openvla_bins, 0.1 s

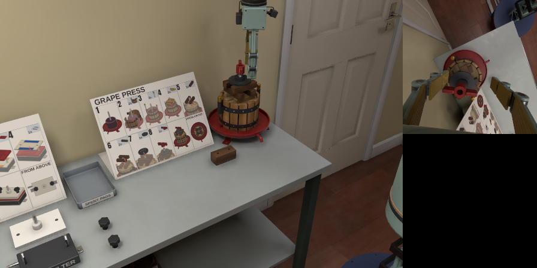R 187 -256 1521, 2 84 55, -3 55 -84, 120. Base. Camera 1680, -2 -84 -55

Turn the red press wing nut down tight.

126 137 115 128 128 128 174 128 128 128
